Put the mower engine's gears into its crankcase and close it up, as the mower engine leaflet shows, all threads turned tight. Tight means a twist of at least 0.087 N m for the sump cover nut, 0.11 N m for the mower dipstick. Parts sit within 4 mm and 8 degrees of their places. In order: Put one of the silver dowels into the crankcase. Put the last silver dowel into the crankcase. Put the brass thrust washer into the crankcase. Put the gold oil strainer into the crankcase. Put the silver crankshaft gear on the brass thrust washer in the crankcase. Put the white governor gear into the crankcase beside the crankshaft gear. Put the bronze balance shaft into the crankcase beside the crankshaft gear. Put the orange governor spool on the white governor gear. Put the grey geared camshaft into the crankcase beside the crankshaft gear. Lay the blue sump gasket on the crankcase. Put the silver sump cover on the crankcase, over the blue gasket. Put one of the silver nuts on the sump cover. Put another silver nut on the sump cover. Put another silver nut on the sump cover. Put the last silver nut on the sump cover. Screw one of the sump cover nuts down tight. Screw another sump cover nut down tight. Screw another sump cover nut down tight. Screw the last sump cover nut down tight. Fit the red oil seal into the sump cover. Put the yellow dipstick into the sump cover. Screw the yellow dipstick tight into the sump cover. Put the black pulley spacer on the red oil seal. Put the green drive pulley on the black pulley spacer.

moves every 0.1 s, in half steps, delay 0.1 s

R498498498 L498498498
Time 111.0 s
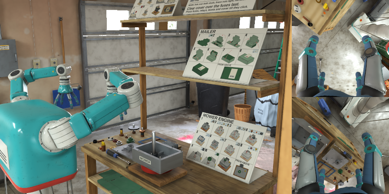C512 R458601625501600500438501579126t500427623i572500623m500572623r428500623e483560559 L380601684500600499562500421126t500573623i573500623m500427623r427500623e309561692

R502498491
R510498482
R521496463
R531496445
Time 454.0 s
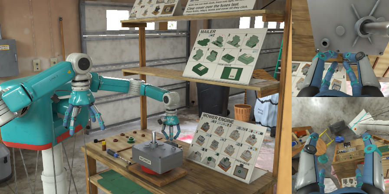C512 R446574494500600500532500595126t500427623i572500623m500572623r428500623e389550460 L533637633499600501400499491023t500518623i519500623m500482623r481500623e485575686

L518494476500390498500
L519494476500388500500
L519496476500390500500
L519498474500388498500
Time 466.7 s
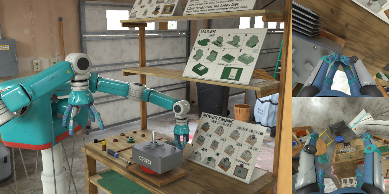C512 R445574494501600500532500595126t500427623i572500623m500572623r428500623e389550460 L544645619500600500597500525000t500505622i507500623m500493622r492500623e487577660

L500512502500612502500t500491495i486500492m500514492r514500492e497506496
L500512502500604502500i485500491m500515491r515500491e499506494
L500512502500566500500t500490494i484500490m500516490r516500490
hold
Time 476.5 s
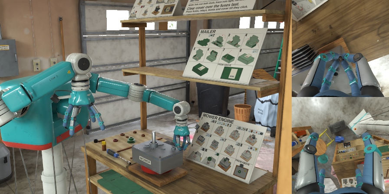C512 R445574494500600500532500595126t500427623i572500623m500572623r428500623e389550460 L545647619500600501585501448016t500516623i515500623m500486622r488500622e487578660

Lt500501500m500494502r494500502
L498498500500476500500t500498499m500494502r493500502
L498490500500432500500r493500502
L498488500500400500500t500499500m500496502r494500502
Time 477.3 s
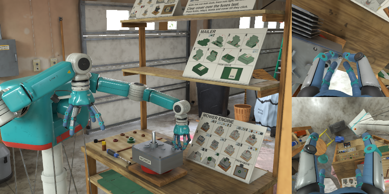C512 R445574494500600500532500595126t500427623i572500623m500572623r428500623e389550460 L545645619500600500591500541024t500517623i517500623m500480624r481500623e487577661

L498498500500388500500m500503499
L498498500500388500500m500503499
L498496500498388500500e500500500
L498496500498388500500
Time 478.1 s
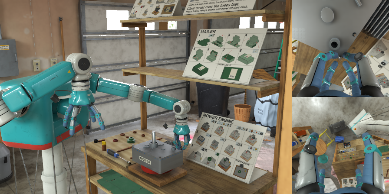C512 R445574494500600500532500595126t500427623i572500623m500572623r428500623e389550460 L545645619500600501449499586021t500517623i517500623m500483623r483500623e487579661

L498496502498388500500
L498498502498388500500
L498498500500388500500
L498498500500388500500e498498500
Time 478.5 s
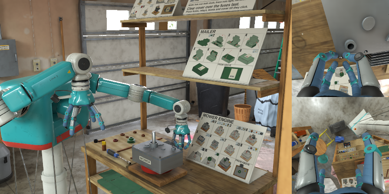C512 R445574494500600500532500595126t500427623i572500623m500572623r428500623e389550460 L545645619500600501402500518021t500517623i517500623m500483623r483500623e487579661

L498498500500390500500
L498496502500388500500
L496496501498388498500
L498496500498390498500
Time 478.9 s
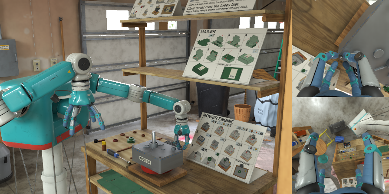C512 R445574494500600500532500595126t500427623i572500623m500572623r428500623e389550460 L545645619499600501421500439021t500517623i517500623m500483623r483500623e487579660

L498496502500388500500
L498498498500388500500e499498496
L498498498500388498500
L498498500498388498500
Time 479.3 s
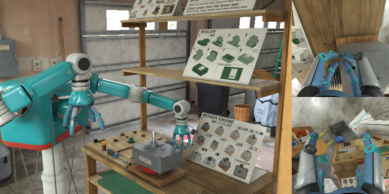C512 R445574494500600500532500595126t500427623i572500623m500572623r428500623e389550460 L545645619500600501493501400021t500517623i517500623m500483623r483500623e487580660

L498502502498388500500
L498502502500414500500
L498500498500458500500
hold
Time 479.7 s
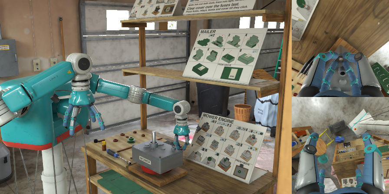C512 R445574494500600500532500595126t500427623i572500623m500572623r428500623e389550460 L545646619500600501559501419021t500517623i517500623m500483623r483500623e486581660

hold
hold
Lt500495500i495500500m500505500r504500500
hold
Lt500494500i495500500m500505500r504500500
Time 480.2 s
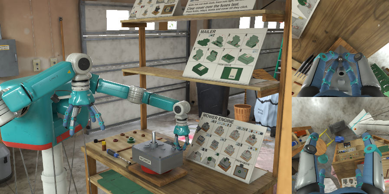C512 R445574494500600500532500595126t500427623i572500623m500572623r428500623e389550460 L545646619500600501560501420017t500515623i515500623m500484623r484500623e486582660

Lt500494500i495500500m500506500r505500500
Lt500495500i495500500m500506500r505500500
Lt500494500i495500500m500506500r505500500
Lt500500499i494500500m500501499r505500500
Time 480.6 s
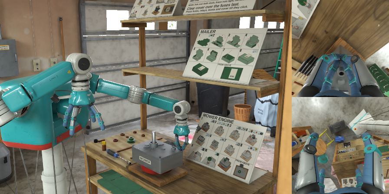C512 R445574494500600500532500595126t500427623i572500623m500572623r428500623e389550460 L545646619500600501560501420007t500510624i510500624m500489624r489500623e486582660

Lt500498498i497500499m500503498r501500499
Lt500493496i492500496m500510495r507500496
Lt500491496i491500494m500512494r509500494
L498500502500526500500t500493497
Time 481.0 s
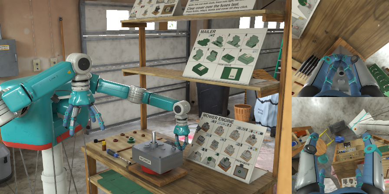C512 R445574494500600500532500595126t500427623i572500623m500572623r428500623e389550460 L545646619500600501560501420003t500507623i508500624m500491623r491500623e486581660

L498504502502570500500
L498506502502600500500t500494497i491500495m500510495r508500496e502496500
L498510502502610500500t500493496i489500494m500511494r509500495
L498510502500612502500t500492496i488500493m500512493r511500494
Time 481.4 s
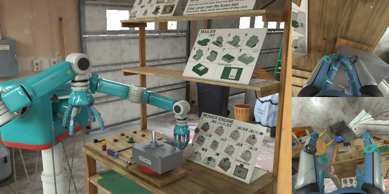C512 R445574494501600500532500595126t500427623i572500623m500572623r428500623e389550460 L545646619500600501510501400000t500506622i507500623m500493622r492500622e487581660

L498510502502614502500t500492495i487500492m500513492r512500493
L498510502502614502500t500491495i486500491m500514492r513500493
L499510504502612502500t500490494i485500490m500515490r514500491
L499510504502612502500m500516490e498498500
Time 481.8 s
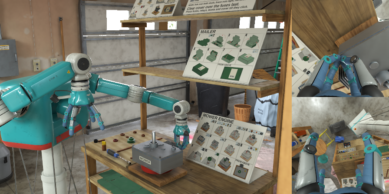C512 R445574494501600500532500595126t500427623i572500623m500572623r428500623e389550460 L545646619500600501432501427000t500506622i507500623m500493622r492500622e487580660

L499510504502612502500e498498500
L499510504500612502500e500498500
L499510504500612502500
L499510504502614500500r514500492
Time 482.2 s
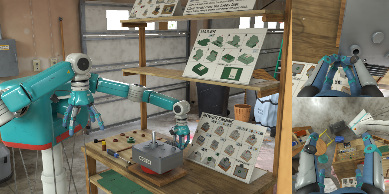C512 R445574494501600500532500595126t500427623i572500623m500572623r428500623e389550460 L545646619500600501400500502000t500506622i506500622m500493622r492500622e487579660

L499510504502614500500
L499510504502612500500
L501510504502612502500
L501510504502612502500
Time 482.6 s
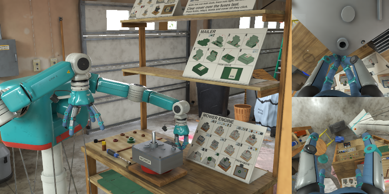C512 R445574494501600500532500595126t500427623i572500623m500572623r428500623e389550460 L544646619500600501436500577000t500506622i507500622m500493622r493500622e487579661

L501510504502612500500
L501510504502614500500
L501510504500614500500e500500502
L501512504500612502500e500496498
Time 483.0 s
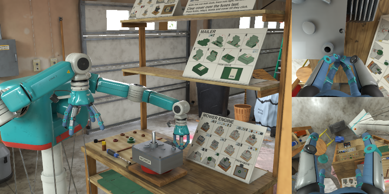C512 R445574494501600500532500595126t500427623i572500623m500572623r428500623e389550460 L544646619500600501515499599000t500506622i506500622m500494622r493500622e487579660

L501512504502612502500
L501512504502612500500
L501512504502614500500
L501512504502614500500
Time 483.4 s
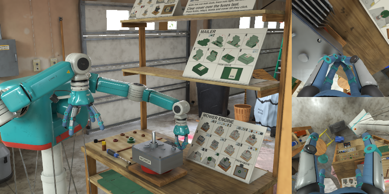C512 R445574494501600500532500595126t500427623i572500623m500572623r428500623e389550460 L544646619500600501583499555000t500506622i506500622m500494622r493500622e487578660

L500512502502612502500
L500512502500612502500
L500512502500612502500
L500512502500588500500e500500500
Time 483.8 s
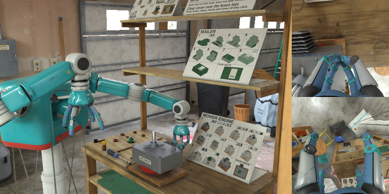C512 R445574494501600500532500595126t500427623i572500623m500572623r428500623e389550460 L544646619500600501597500474000t500506622i506500622m500494622r493500622e487578660

L500512502502544500500
hold
hold
Lm500515491
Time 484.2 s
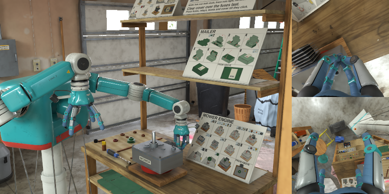C512 R445574494501600500532500595126t500427623i572500623m500572623r428500623e389550460 L544646619500600501585501447000t500506622i506500622m500493622r493500622e487577660

Lt500495497i491500495m500509494r508500495
Lt500504500i502500499m500499499r498500499
Lt500510501i509500501m500491501r491500501
Lt500511501i510500501m500490501
Lt500512502m500490502r492500502
Lt500506501m500491502r493500502
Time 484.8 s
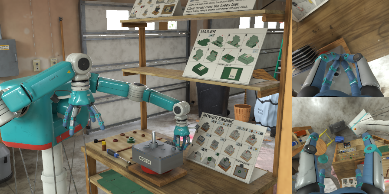C512 R445574494500600500532500595126t500427623i572500623m500572623r428500623e389550460 L545647619500600501585501447012t500515623i514500623m500489621r488500621e487577660

Lt500501501m500491503r493500503
L498502500500492500500t500499500m500491503r492500503
L498494500498454500500m500491503
L496488499498412500500r492500503
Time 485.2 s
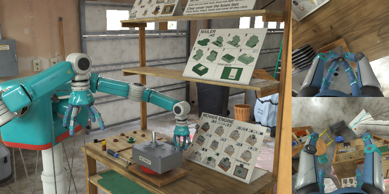C512 R445574494500600500532500595126t500427623i572500623m500572623r428500623e389550460 L545647619500600501588501453020t500517623i517500623m500484622r485500622e487577660

L498488500500392498500
L496492499500388498500r501500500
L496498499498388500500r504500499
L498498500498388500500m500500501e500498498
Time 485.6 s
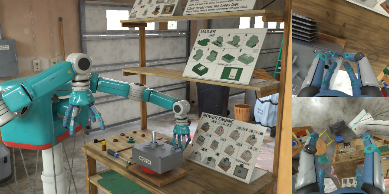C512 R445574494500600500532500595126t500427623i572500623m500572623r428500623e389550460 L544645619500600501595500530025t500517623i517500623m500478624r479500624e487578661

L500496500500386500500m500504499
L500494500500388498500m500505499
L498498500500388498500
L498498502500388500500
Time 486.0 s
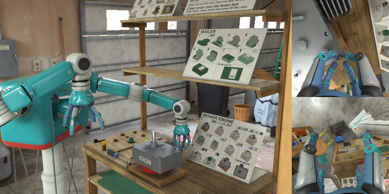C512 R446574494500600500532500595126t500427623i572500623m500572623r428500623e389550460 L545645619500600501540499592022t500517623i517500623m500481624r483500623e487578661

L498496500498388500500e500498500
L498496500498388498500m500501500
L498496500500388498500
L496498501500390500500
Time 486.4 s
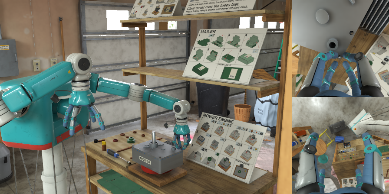C512 R445574494500600500532500595126t500427623i572500623m500572623r428500623e389550460 L545645619500600501458499591021t500517623i517500623m500483623r483500623e487578661

L498496500498388500500
L498496500498388498500
L498498502500388498500e500500502
L498498502500390500500
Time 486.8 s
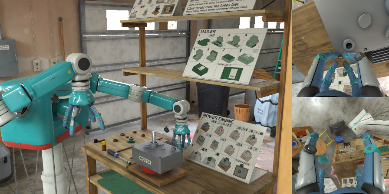C512 R446574494500600500532500595126t500427623i572500623m500572623r428500623e389550460 L545645619500600501404500528020t500517623i517500623m500483623r483500623e487579661

L498496500498390500500
L498498500498388498500
L498498502500388498500e500500502
L498496502500388500500
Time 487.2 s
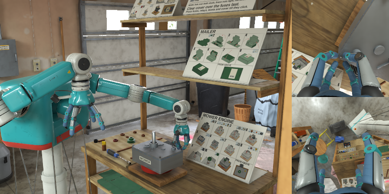C512 R446574494500600500532500595126t500427623i572500623m500572623r428500623e389550460 L545645619500600501415501447020t500517623i517500623m500483623r483500623e487580661

L498496500498388500500
L498498498498388498500
L498496500500390498500
L498496500500388500500e498498498
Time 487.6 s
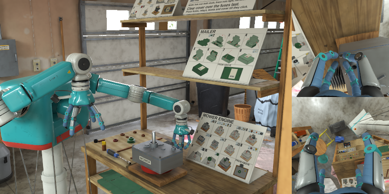C512 R446574494500600500532500595126t500427623i572500623m500572623r428500623e389550460 L545645619500600501483501401020t500517623i517500623m500483623r483500623e487580661

L498500500500388500500
L498502500500396498500
L498502500498436498500
L498500502500478500500
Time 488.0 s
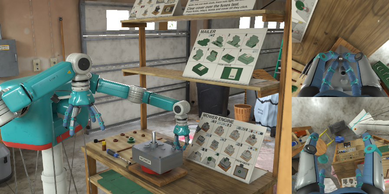C512 R445574494500600500532500595126t500427623i572500623m500572623r428500623e389550460 L545646619500600501557501418020t500517623i517500623m500483623r483500623e487581660

L498498500500496500500
hold
hold
Lt500496500i496500500m500505500r505500500
Lt500495500i495500500
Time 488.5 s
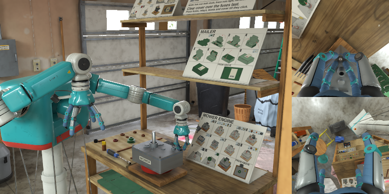C512 R445574494500600500532500595126t500427623i572500623m500572623r428500623e389550460 L545646619500600501560501420020t500517623i517500623m500483623r483500623e486581660

Lm500506500r505500500
Lt500495500i495500500m500506500r506500500
Lt500495500i495500500m500506500r506500500
Lt500495500i495500500m500506500r506500500
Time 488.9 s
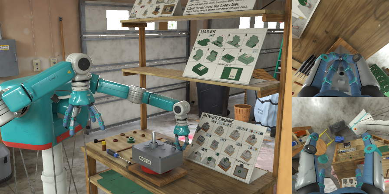C512 R445574494500600500532500595126t500427623i572500623m500572623r428500623e389550460 L545646619500600501560501420010t500512623i512500623m500488624r488500624e486581660

Lt500495500i494500500m500502499r501500499
Lt500501500i494500500
Lt500496497i493500496m500510495r510500495
Lt500494496i491500494m500513494r513500494
